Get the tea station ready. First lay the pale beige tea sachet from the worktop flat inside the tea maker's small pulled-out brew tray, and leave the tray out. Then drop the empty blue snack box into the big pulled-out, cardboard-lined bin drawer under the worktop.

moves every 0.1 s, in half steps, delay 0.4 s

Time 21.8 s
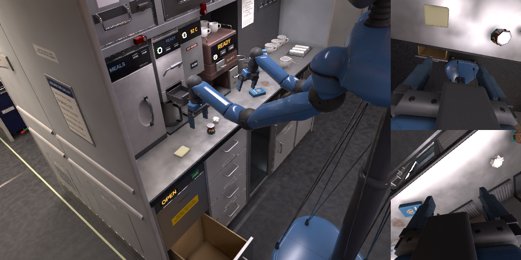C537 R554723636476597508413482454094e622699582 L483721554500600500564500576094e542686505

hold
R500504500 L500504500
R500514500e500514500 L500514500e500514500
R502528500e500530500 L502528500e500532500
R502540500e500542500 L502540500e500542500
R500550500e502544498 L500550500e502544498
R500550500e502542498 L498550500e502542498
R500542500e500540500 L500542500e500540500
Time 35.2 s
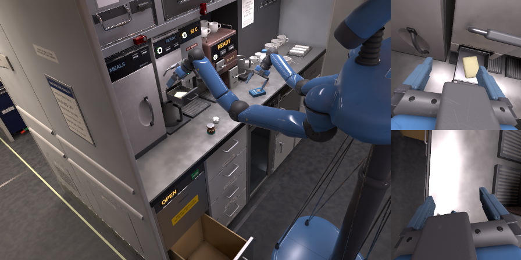C537 R572736668449583480419461544094e633713609 L455671580444572541560500580094e533683518

R552450565466550500500 L478426427502494506500
R545456555470544500500 L482432431502494506500
R539466546476538499500 L484440437504494504500
R528476530484526499500 L487456455502496502500
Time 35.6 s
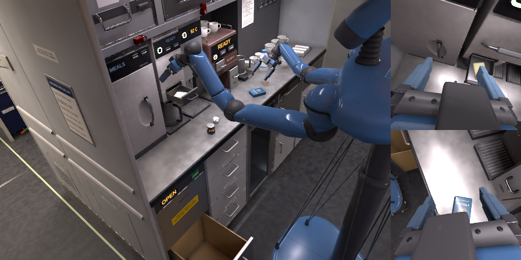C537 R583725684437575479446477581094e642699620 L450654565439568541556500583094e527678512

R517484519490516499500 L492472472502498502500
R507494510 L497488486500498502500
R502498504498502500500
L500500502
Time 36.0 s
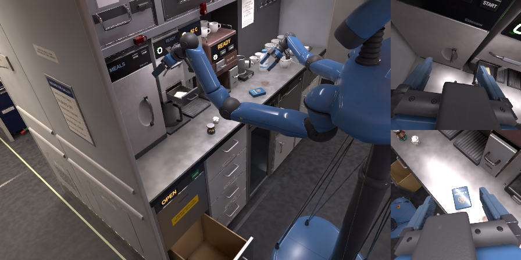C537 R592716695431571485475497597094e649686626 L446640550435565540552500585094e521670505

R500500500
hold
R500506498e498510500 L502506498e500508500
R500518498e500522500 L500518498e500520500
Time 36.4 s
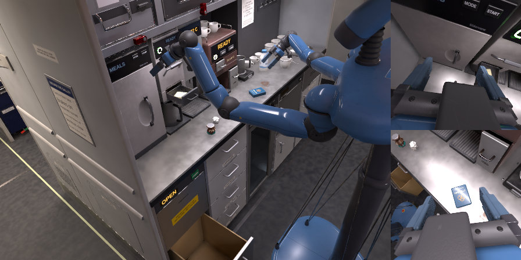C537 R594715697431570485480501598094e650681628 L446638548434564539551500586094e520668503

R500530500e500532500 L500532500e500532500
R500542502e500542500 L500542502e500542500
R500552500e500550498 L500552502e500552500
R500556500e500548498 L500554500e500554498
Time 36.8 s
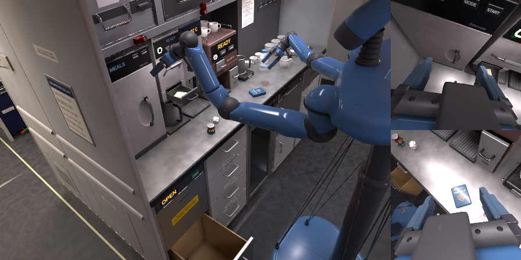C537 R594716697431570485479500598094e650682628 L446639548434564539551500586094e520669504

R500548500e500544500 L500548498e500550498
R500542498e500544500 L500544498e500546498
R502540498e500544500 L502542498e500542500
R502540500e500544500 L502540500e500542500
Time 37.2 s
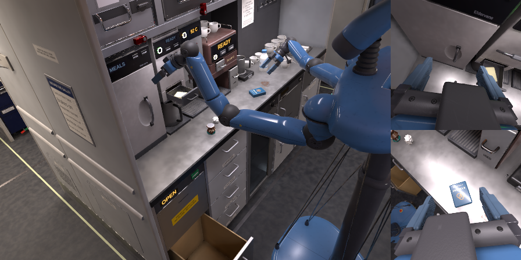C537 R593728697431570485479500598094e650694627 L446651548434564539551500586094e520681504

R500542500e500544500 L500540500e500542500
R500546500e500546500 L500544500e500546500
R500546500e500546500 L500546500e500546500
R500542500e500544500 L500544500e500544500
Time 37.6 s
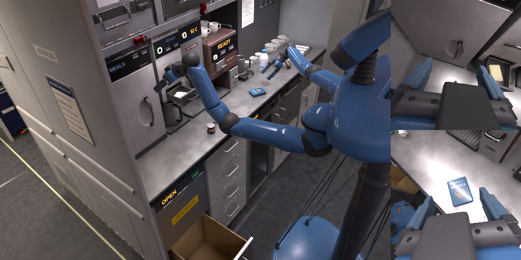C537 R594736697431570485479500598094e650701627 L446659548434564539551500586094e520689503

R500538500e500544500 L500540498e500542500
R500532498e500542500 L502532498e500534500
R500520498e500528500 L502520500
hold
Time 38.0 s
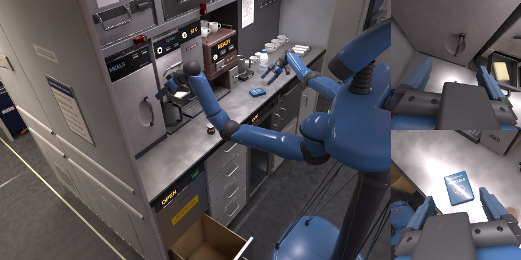C537 R594746697431570485480500598094e650711627 L446669548434564539551500586094e520699504

R502498500
hold
hold
hold
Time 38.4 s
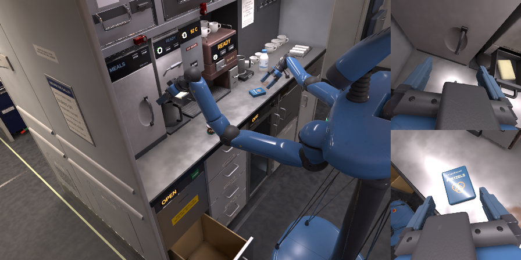C537 R593752697431570485479500598094e650719628 L446675548434564539551500586094e520706504

R492508502500502502500
R482514503500506504500
R474524502498508506500
R470534502498508506500
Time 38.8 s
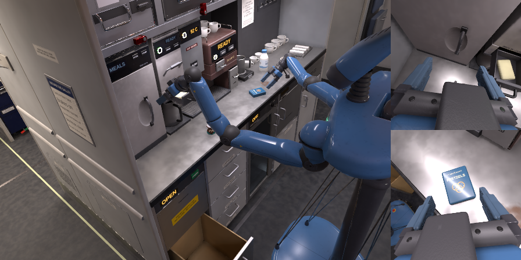C537 R594752697431570485479500598094e650719628 L446675548434564539551500586094e520706504

R474540502
R480540499
R488530499
R494520498
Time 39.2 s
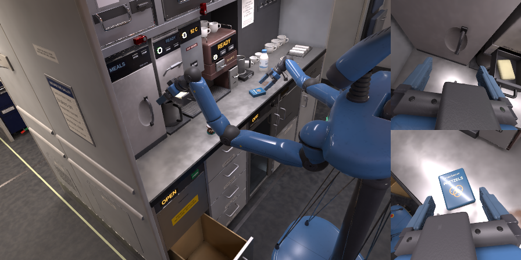C537 R589756697428568488484500599094e649722627 L446675548434564539551500586094e520706504

hold
R498500500
R500500500500500500497
hold
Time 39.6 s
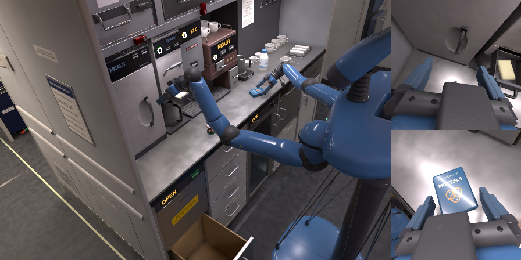C537 R585764697427567489485500599094e647722626 L446675548434564539551500586094e520706504

hold
R500498500500500500496
hold
R500498500502500502497
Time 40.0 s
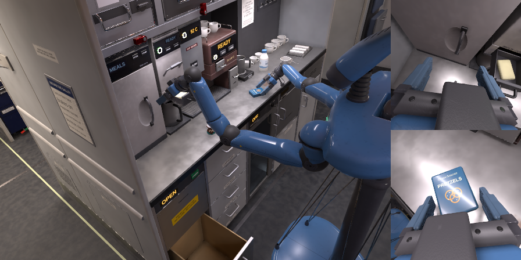C537 R585765697427567489485500599094e647720627 L446675548434564539551500586094e520706504

hold
R502500498500500500497
R500500498
R500500498500500500497
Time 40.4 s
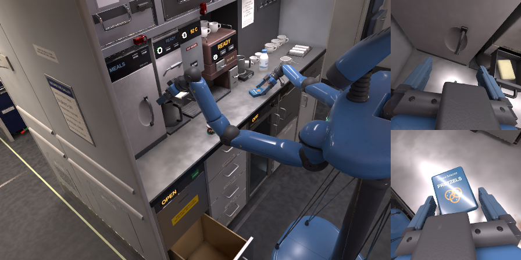C537 R585764698427567489485500599087e647720627 L446675548434564539551500586094e520706504

hold
R500500500500500500497
hold
R500500500500500500497
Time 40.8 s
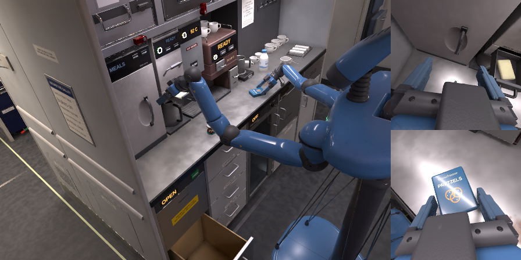C537 R585764697427567489485500599081e647723626 L446675548434564539551500586094e520706504

hold
R500500500500500500497
hold
hold
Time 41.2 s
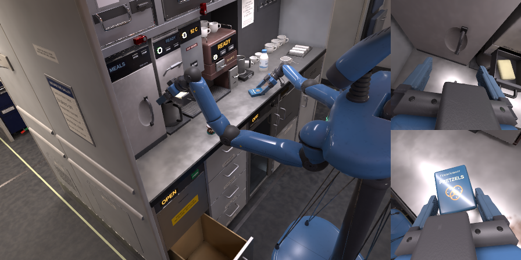C537 R585764697427567489485500599075e647723626 L446675548434564539551500586094e520706504

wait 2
R500488498
R498476496
R487462487498496500500
R474454471498492500500 L500498498
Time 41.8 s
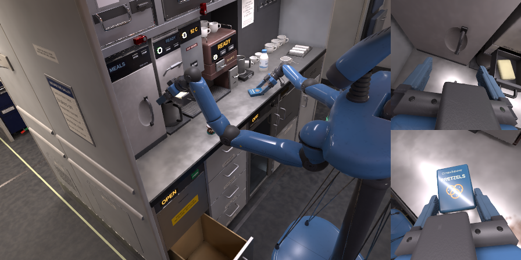C537 R585764697427567489485500599074e647722626 L446675548434564539551500586094e520706504

R457458450498488500500
R442470431496484498500
R433478418494480498500
R434482410496480500500
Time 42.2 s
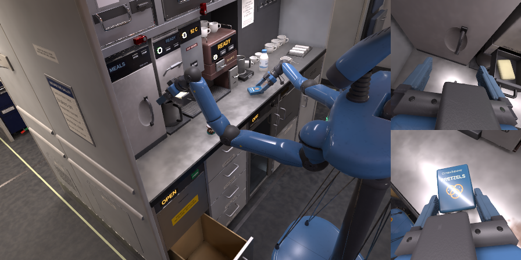C537 R583758696427567487483501599074e646723626 L446675548434564539551500586094e520706504

R436484408496480500500
R440484407496482500500
R442484405496484502500
R442486403498484502500
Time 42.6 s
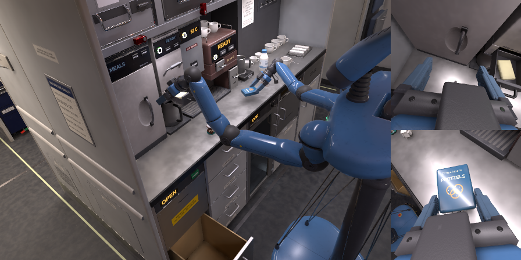C537 R570752680430567476471503596074e639730622 L446675548434564539551500586094e520706504

R444486403498486504500
R448484401496486504500
R450486401496488504500
R452488401498488504500
